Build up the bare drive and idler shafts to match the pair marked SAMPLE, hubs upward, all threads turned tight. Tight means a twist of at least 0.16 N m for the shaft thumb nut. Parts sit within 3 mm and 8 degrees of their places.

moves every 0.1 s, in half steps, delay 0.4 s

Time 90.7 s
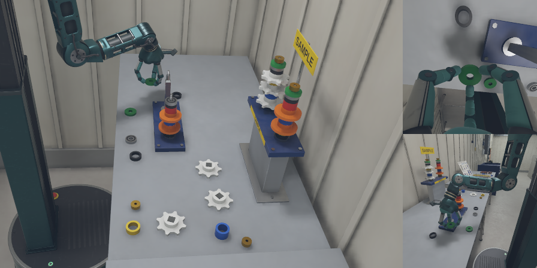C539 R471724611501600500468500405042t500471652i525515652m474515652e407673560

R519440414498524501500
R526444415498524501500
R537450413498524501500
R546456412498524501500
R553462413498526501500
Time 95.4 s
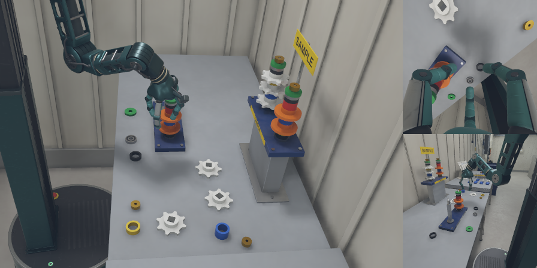C539 R486710516499600501404500473059t500462652i533519652m468519652e419671549

R473552400498530501500
R474552401497530499500
R474552401497530499500
R474550406497528499500
R481540425498522501500
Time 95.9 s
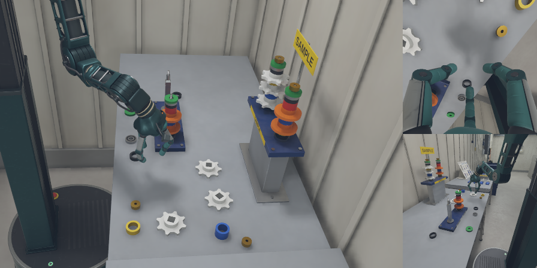C539 R479724490499600501400499499059t500462652i533519652m468519652e421669540

R488526452498514501500
R495512475
R498504492497502499500
hold
hold
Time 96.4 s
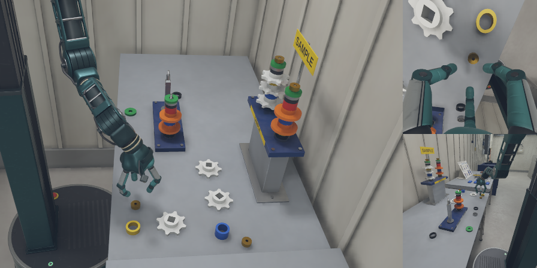C539 R472736467499600501403499523059t500462652i533519652m468519652e424664527

R503514501t500505500i496498500m504498500
R503530501
R503544501t500505500m504498500
R503550501t500505500i496498500m504498500
R501544502t500505500i496498500m504498500
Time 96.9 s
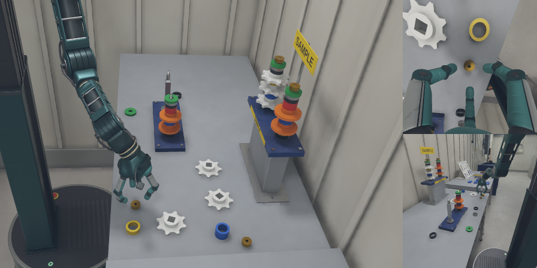C539 R472737465499600500403499524059t500462652i533519652m468519652e425664526

R501528502499500498500t500505500m504498500
R500514500t500505500i496498500m504498500
Rt500505500i496498500m504498500
Rt500505500m504498500
Rt500505500i496498500m504498500
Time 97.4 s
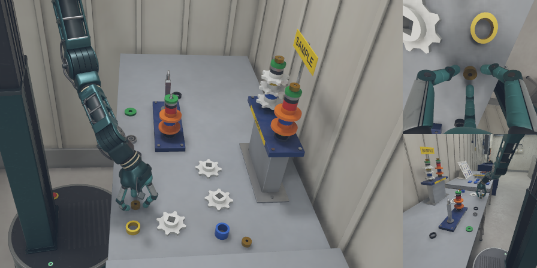C539 R472748466499600500403499524044t500471652i527515652m474515652e427662522

Rt500505500i496498500m504498500
Rt500505500m504498500
Rt500505500i496498500m504498500
Rt500499500i501500500m504498500
Rt500503499i497498499m503498499
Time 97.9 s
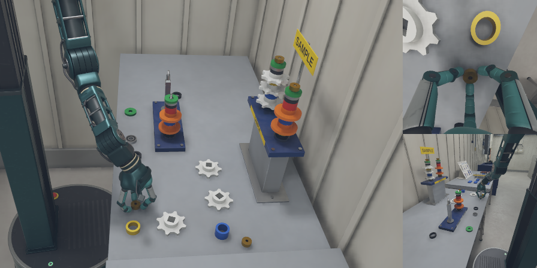C539 R472749466500600500403500524031t500478652i522513652m479512652e427661521

Rt500507496i492496496m507496496
Rt500510496i489493495m510494495
Rt500507497i491495496m508496496
R500496500i492495497
R500484500t500506498i493496497m507496497
R500468504500498500500t500505498m506496497
R506446522500492500500i494496497
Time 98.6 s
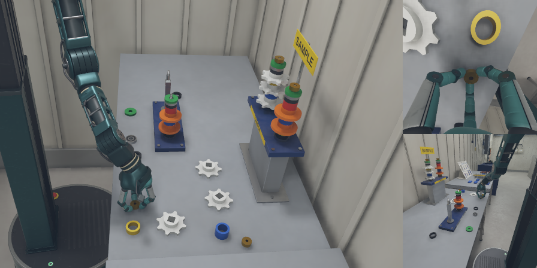C539 R472749466500600500403500524025t500482652i520511652m482510652e427661521

R513430541500484500500
R519428563500476500500
R524436579500470500500t500506497i493495497m507496497
R525442590501468502500
R526446591501466502500
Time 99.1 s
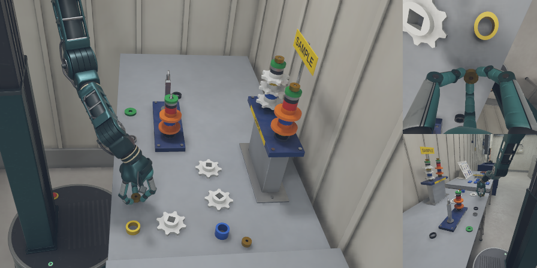C539 R474739470500600500402500518025t500481652i520511652m482510652e424665529

R528448590503464501500
R528448590503464501500
R528448590502466499500
R527448593502466499500
R529448592503464501500
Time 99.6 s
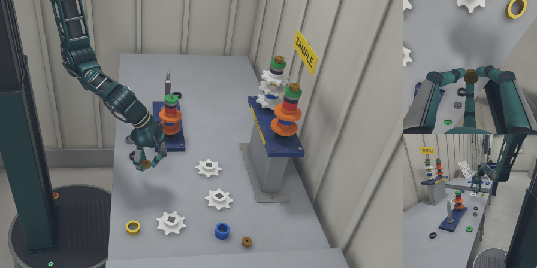C539 R480723492500600499401500489025t500482652i520511652m482510652e421670542

R529448592503464501500
R528448590503464501500
R526448591502464499500
R527450593500464500500
R526452594501466502500
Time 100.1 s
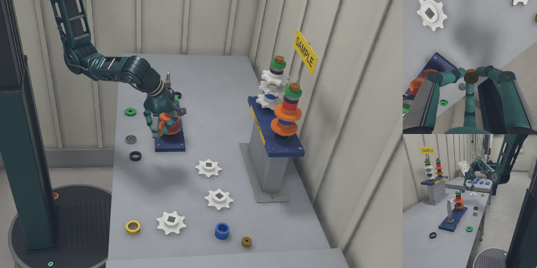C539 R487709516500600499409500459025t500482652i520511652m482510652e421671548

R520460593503466501500
R515470589502466499500
R505486571502472499500
R498498548503482501500
R495504524503492501500
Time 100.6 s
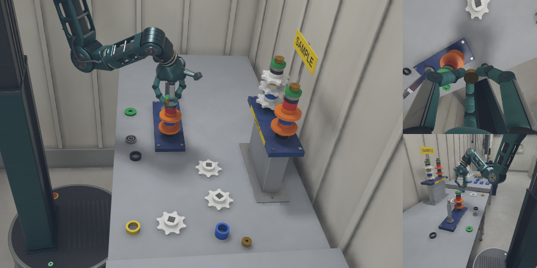C539 R494697540500600499426499432025t500482652i520511652m482510652e427670551

hold
hold
hold
R500506500i494495497
R501514502
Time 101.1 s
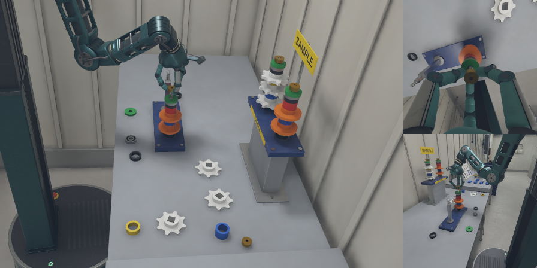C539 R494696551500600500437500422025t500482652i520511652m482510652e427670553

R501518502
R500518500
R500516500t500505498i494495498
R500514500i494495498
R500508500i494495497
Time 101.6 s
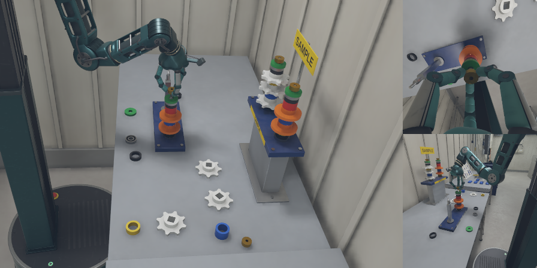C539 R494698551500600500437500422025t500482652i520511652m482510652e426670554

Ri494495497
Ri494495497
Ri494495497
R503502501501504502500t500507498i492494497m509495496
R503502501501528502500t500510496i489492495m513493494
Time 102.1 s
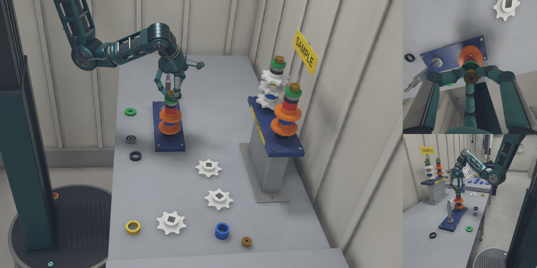C539 R494701551500600500437500422025t500482652i520511652m482510652e425671554

R503502501500556500500i488491494m513492493
R500502500499570498500i488492494
R500502500500572500500i488492494
R501502502500572500500i488492494
R501502502500568500500i488491494
R499500503500544500500i488491494
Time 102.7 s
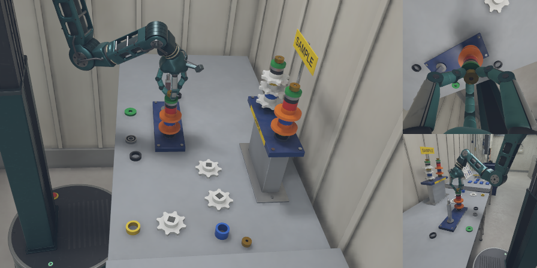C539 R494701551500600500415500447024t500482652i519511652m482510652e421672556

Ri488491494
R499502503i488491494
Ri488491494
R499502503500500500500t500507497i491493496m510495496
Rt500503499i497498499m503498499
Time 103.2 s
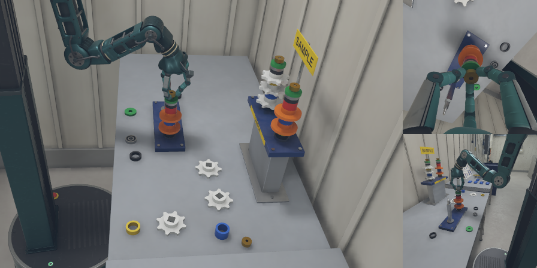C539 R494701551500600500401500490024t500482652i519511652m482510652e418672558

R499504503t500499500i501500500m499500500
Rt500499500m499501500
R498502501t500498500i501501500m498501500
R499498498t500498500i502501500m498501500
R498496497500492500500t500493500i505503500m495503500
R498496497500456500500t500487499i509505500m492505500
R499498498500418500500t500489500i506504500
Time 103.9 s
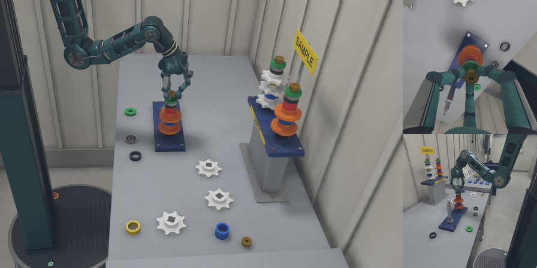C539 R494701551500600500401500490028t500480653i521512652m481511652e418672558

R501498497500398500500t500494500i502501500
R496500498500400500500
R472502496500436500500i499500500
R450504490500474500500
R473502481
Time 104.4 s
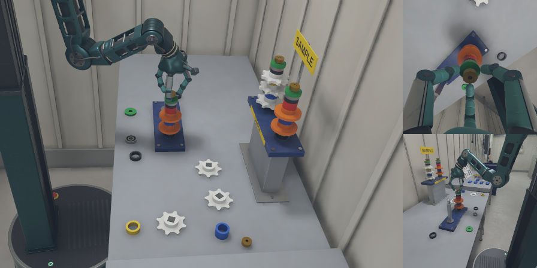C539 R494700551500600500418500443048t500468652i529517652m473516652e422671555

R511500472
R535500461501502502500
R544500453t500506499
R547502470t500511498
R543500502t500511497
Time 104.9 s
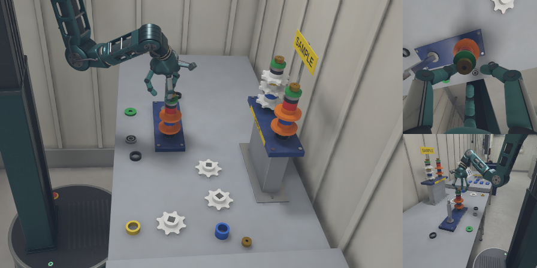C539 R488701548500600500438500421051t500463653i528516652m472516652e422671554

R529498534t500503499
R514498552t500499500
R513498557
R521500559t500498501
R504502546m509495499
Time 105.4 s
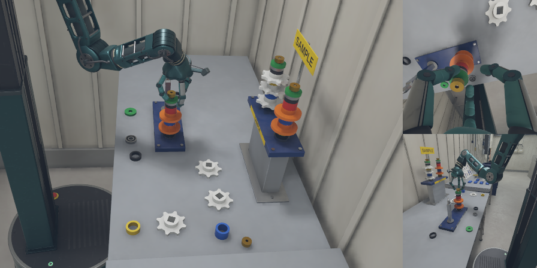C539 R499701545499600501437500422046t500470651i528516652m472516652e431669551

R475502529m508495498
R453500507m502499500
R446498490
R443498487m498501501
R441500491
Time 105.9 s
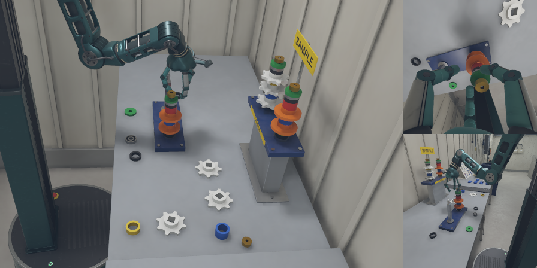C539 R499701558499600500437499422047t500468653i528516652m473516652e428670555

R459502478i490494498
R486500462i490494498
R516500456i497498500
R537500460i500500501
R540502458i502501501
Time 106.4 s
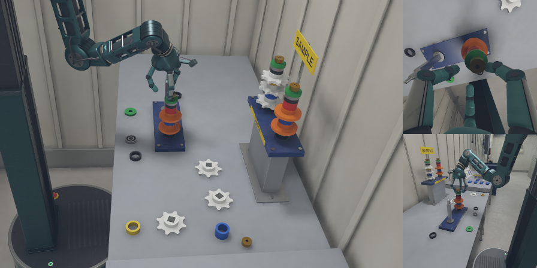C539 R486701554500600500437500422050t500468653i530517653m472516653e418672556

R540502453i501501500
R539502475t500510498
R541500506t500509498
R530498535t500502499
R516498551t500499500
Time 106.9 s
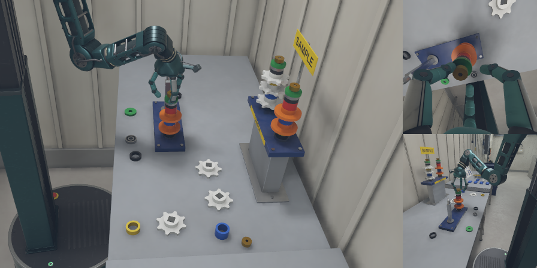C539 R493701544500600501437500422052t500462654i528516653m472516653e426670551

R515500556
R520500558m506496498
R501500546m510494497
R473500530m509495497
R453500507m502499500
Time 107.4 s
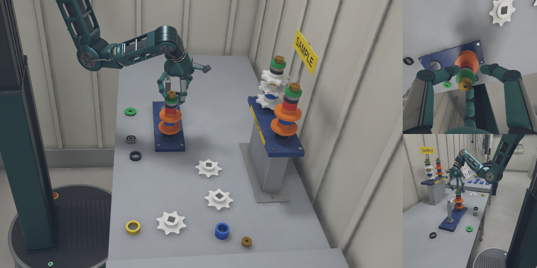C539 R499701551499600500437499422054t500468652i528516653m464521654e431669553

R447498489
R445500486m498501501
R441502491
R460502480i490494498
R486500462i490494497
